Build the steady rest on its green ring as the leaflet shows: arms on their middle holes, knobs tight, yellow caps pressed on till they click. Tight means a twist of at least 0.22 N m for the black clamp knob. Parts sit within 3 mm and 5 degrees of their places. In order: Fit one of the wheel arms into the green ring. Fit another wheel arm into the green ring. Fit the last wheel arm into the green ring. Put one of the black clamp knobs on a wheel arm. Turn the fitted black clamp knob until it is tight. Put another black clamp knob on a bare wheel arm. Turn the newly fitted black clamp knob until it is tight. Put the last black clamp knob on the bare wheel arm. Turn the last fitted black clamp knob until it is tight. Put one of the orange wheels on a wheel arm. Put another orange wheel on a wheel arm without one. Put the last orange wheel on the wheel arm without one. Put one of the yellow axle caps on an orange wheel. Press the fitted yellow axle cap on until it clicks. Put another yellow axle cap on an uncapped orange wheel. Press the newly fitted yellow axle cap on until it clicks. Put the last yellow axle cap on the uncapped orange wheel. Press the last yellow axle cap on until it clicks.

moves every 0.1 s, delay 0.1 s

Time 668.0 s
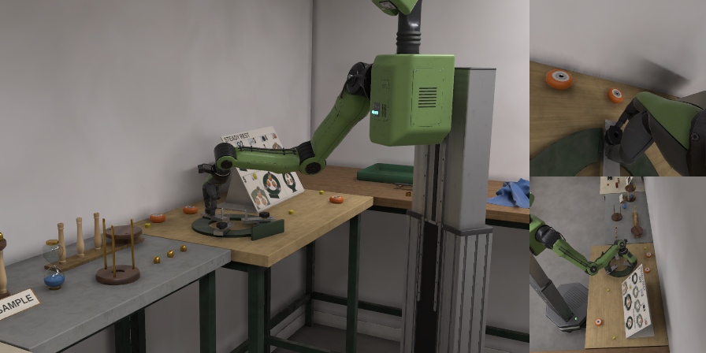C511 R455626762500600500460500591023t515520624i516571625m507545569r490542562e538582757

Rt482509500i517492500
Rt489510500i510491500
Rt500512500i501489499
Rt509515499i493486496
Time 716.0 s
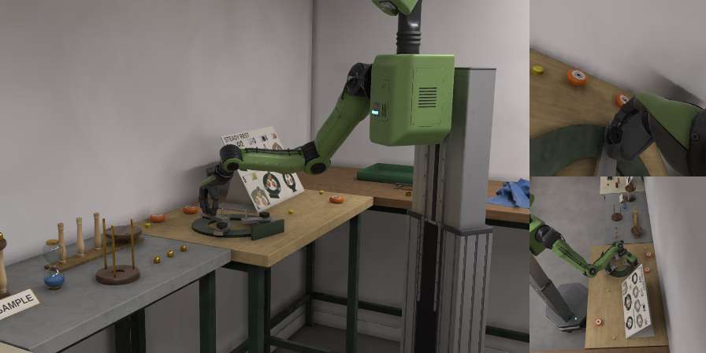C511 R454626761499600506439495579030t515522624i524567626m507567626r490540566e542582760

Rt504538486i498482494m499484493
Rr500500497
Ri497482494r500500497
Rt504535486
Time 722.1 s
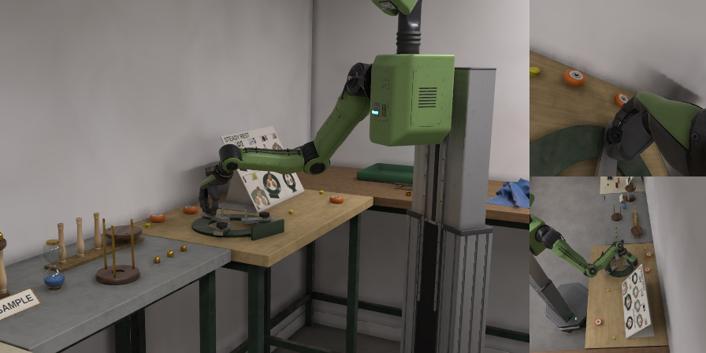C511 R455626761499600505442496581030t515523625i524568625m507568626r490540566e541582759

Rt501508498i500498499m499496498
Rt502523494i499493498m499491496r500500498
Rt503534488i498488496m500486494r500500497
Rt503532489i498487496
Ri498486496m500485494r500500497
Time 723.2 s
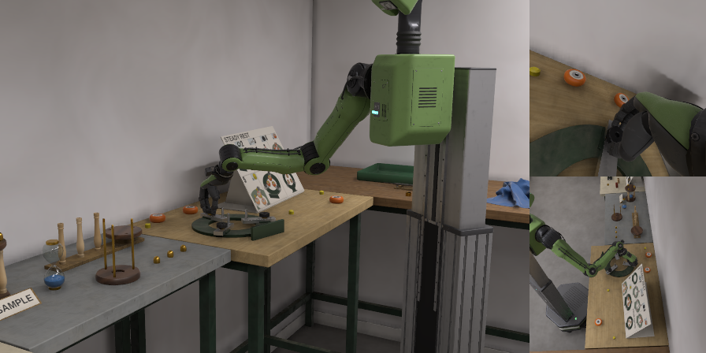C511 R455626761499600505442496581026t515526624i524566625m506567625r490541560e541582759

R499500501497509500500
R499500501497512500500i497484495r500501498
R500500501497513500500
R500500501496514500500t506535486i497486495m499483493r500501499
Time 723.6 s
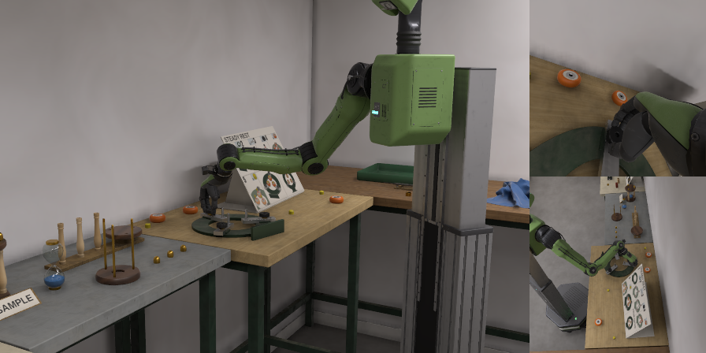C511 R455626761500600502451498587025t513526624i525566625m507567625r490542557e539582758

R500500501497514499500
R501500500497512499500t510535486r500501500
R501500500498509500500
R501500500499505500500t513535486i497487496
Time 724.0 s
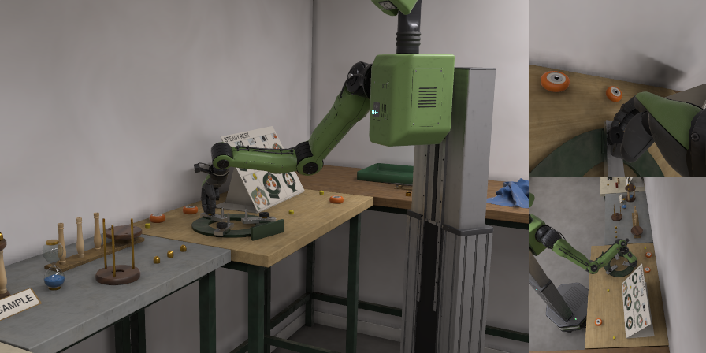C511 R454626761500600497469503595025t509526624i524565624m507567625r490543556e536581755

hold
hold
Rt515535486
hold
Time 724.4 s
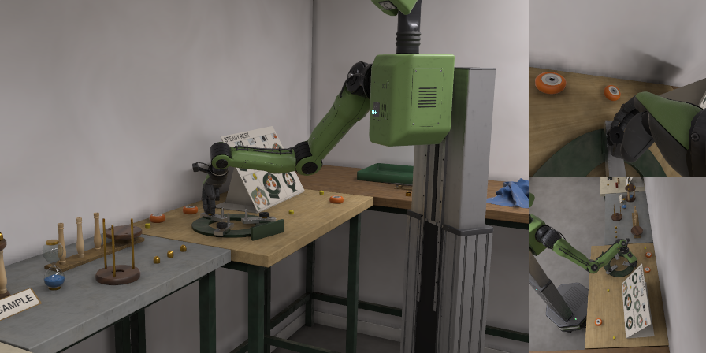C511 R454626761499600496472503596025t509526624i524565624m508567625r490543556e535581754

hold
Rt515536486
hold
hold
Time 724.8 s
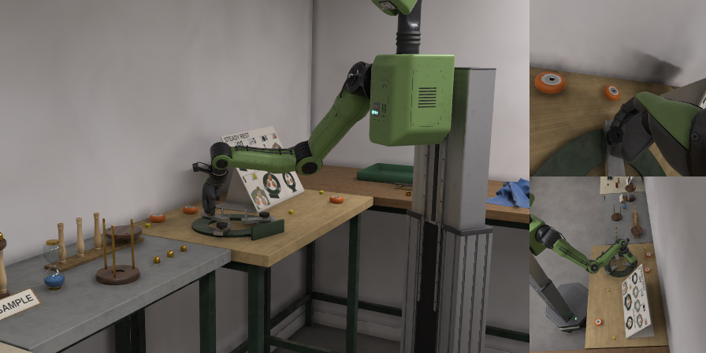C511 R454626761499600496472503596025t510525624i524565624m508567625r490543556e535581755

Rt508519495i498493498m499491497
Rt499500500i500499500m500499500
Rt500499500i500501500m500501500
Rt500498500i500503500m500503500
Rt501498500i500504500m500504500
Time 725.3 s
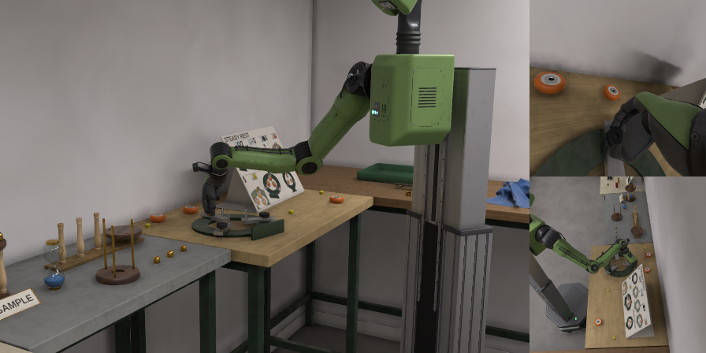C511 R454626761499600496472503596029t510523624i525566625m508567625r490543556e535581755

R500499499t502492499i500509500m500508500r500499502
Rt503493499i499510500m499507500r500498506
Rt504496500i499506500r500497507
Rr500498506
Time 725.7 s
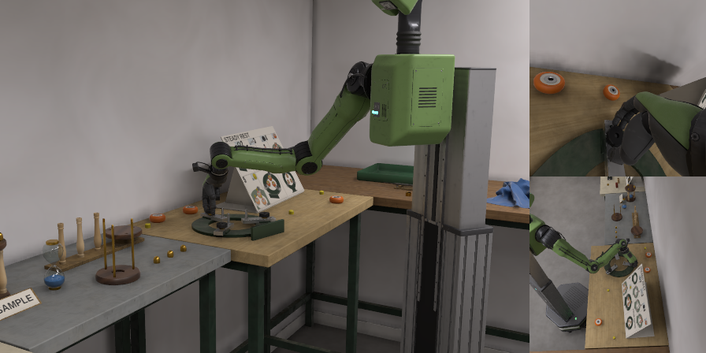C511 R455626761500600496473504596039t511519624i525572625m508573625r490543557e535581754

Rt502501501r500499504
Rr500500503
hold
Ri500500501
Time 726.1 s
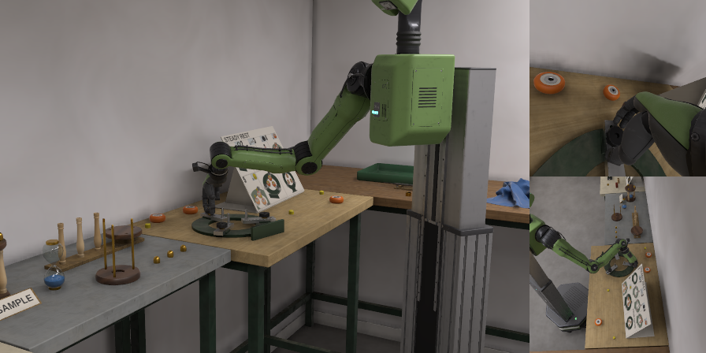C511 R455626761500600496473504596045t514517625i524576625m507576625r490540565e535581754

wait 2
R500486501500505500500t501492500i500508500m500509500
R497473504501508500500t501488500i500512500m500512500
R487475519503503500500
R477486536504498499500t500494500
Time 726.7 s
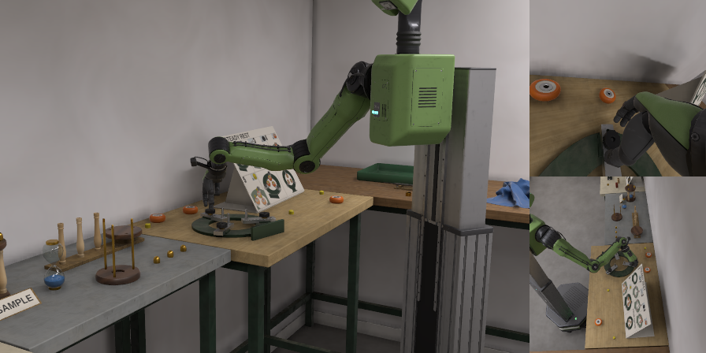C511 R454620762499600497479503598057t515511625i524583626m507583625r490540566e533579755

R471494546
R471498548
R477500541500498500500
R484500530501496501500
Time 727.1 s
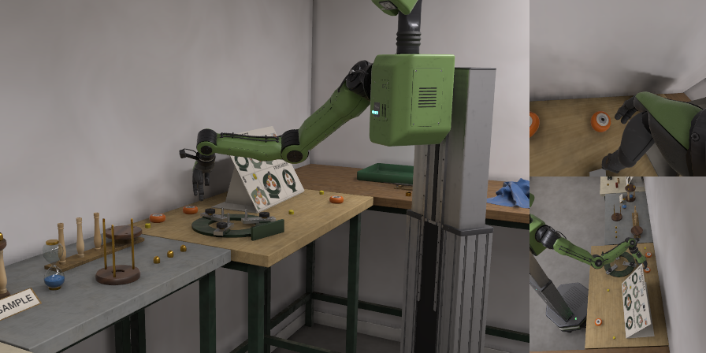C511 R443617780501600500477501597068t515505625i524588626m507588625r490540566e523570756

R492499516501497501500
R498499506
hold
hold
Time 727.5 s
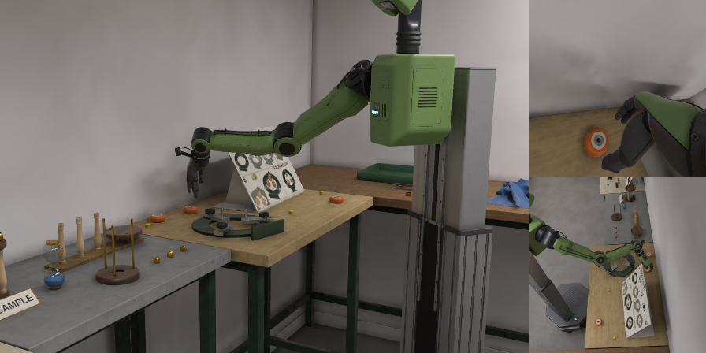C511 R438617788500600500474500596068t515505625i524588626m507588625r490540566e519566756

R496508498500495500500
R492517498500490500500
R491527497500487500500
R493531498500487500500
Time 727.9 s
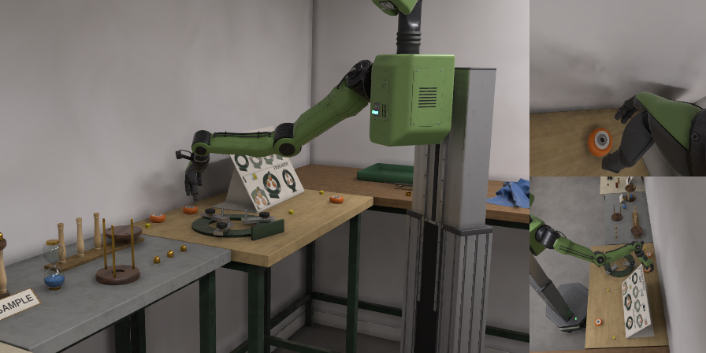C511 R437620788500600500467500594068t515505625i524588626m507588625r490540566e519566755

R497526498500490501500
R499517499500494501500
R500508500
hold
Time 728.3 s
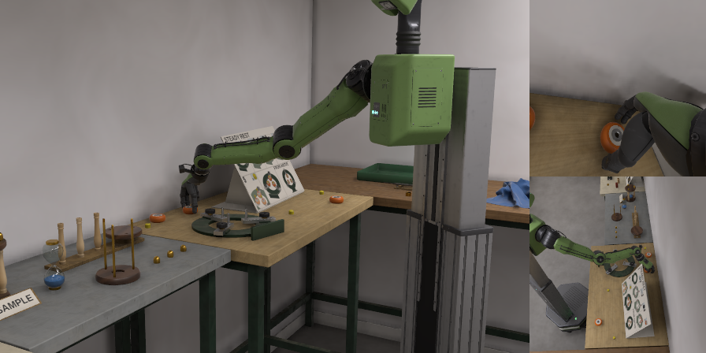C511 R435631787500600500453500588068t515505625i524588626m507588625r490540566e519568753

hold
hold
Rt500504500i500496500m500495501
hold
Rt500504500m500495500
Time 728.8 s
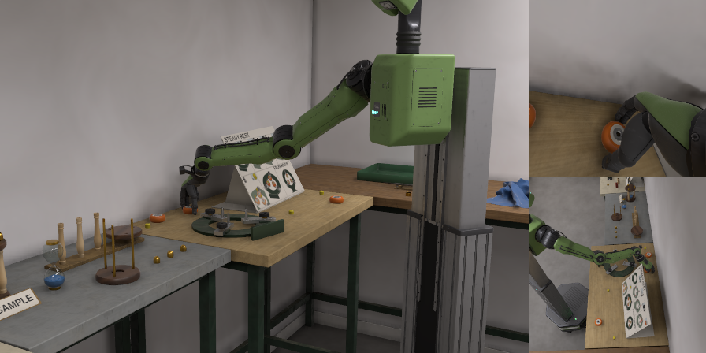C511 R435632787500600500453500588065t515507625i524586626m507586626r490540566e519568753

Rt500504500i500496500m500495500
Ri500496500m500494500
Rt500504500i500496500m500495500
Rt500504500i500496500m500494500
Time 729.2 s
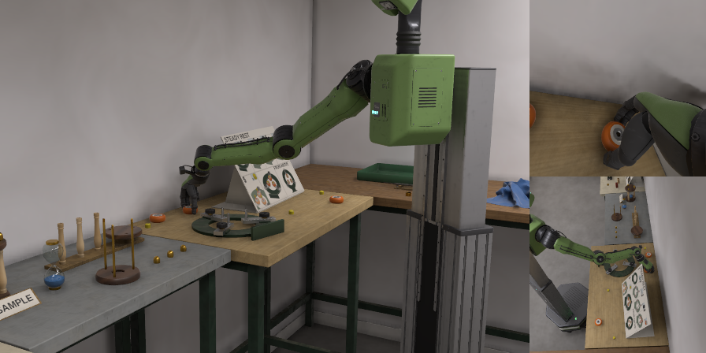C511 R435632787500600500453500588055t515511625i524582626m507579626r490540566e519568753

Rt500504500i500495500m500494500
Rt500499500i500495500m500499500
Ri500494500
Ri500494500
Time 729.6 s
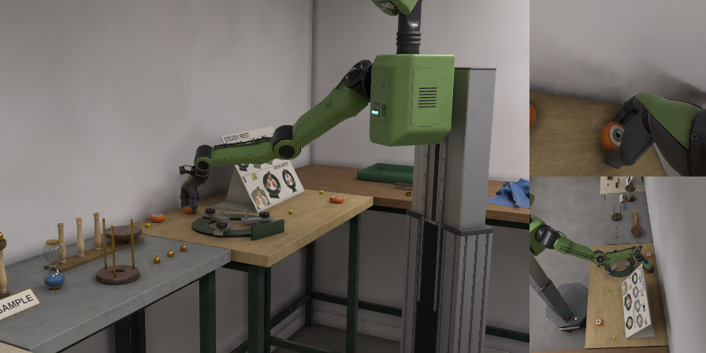C511 R435632787500600500453500588051t515511625i524577626m507577626r490540566e519568753

Rt500509499i500497499m500495498
Rt501518498i499495499m499491498r500500497
Rt502525496i499492498m499489497
Rt502522496i499491498r500500497
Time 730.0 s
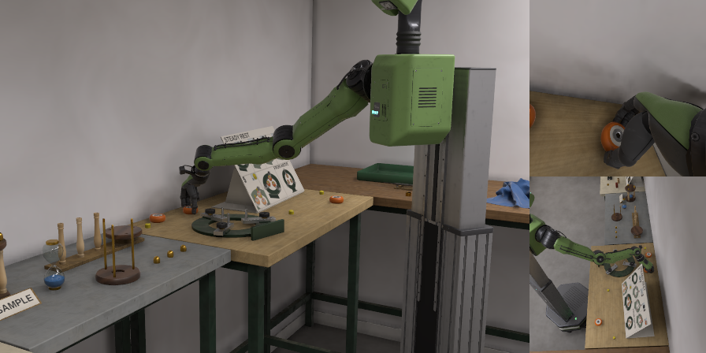C511 R435632787500600500453500588048t515513624i524575626m506575625r490540564e519568753

Rt501522497i499489498m500488497r500500497
hold
Rr500500497
hold
Rr500501497
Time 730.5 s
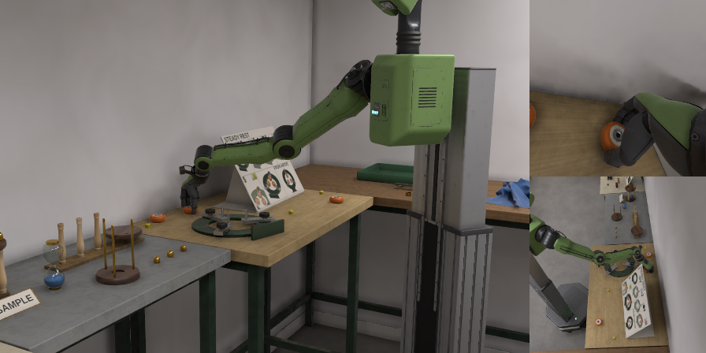C511 R435632787500600500453500588047t515513624i524575625m506575625r490540560e519568753

hold
hold
R500492500500502500500r500501498
R500480500500505500500
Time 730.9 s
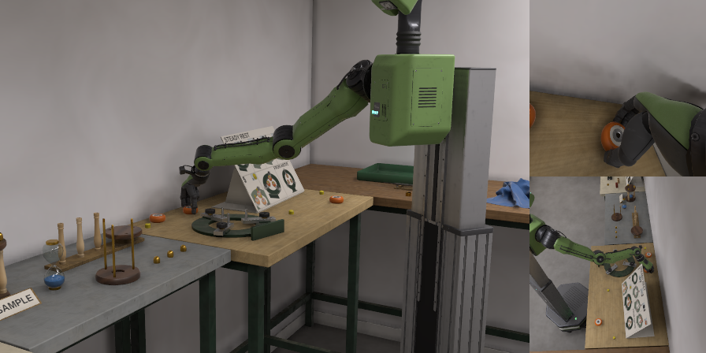C511 R435632787500600500453500588047t515513624i524575625m506575625r490541557e519568753

R503469496500509500500
R508463489500512500500
R516469479500512500500
R524482468500510500500
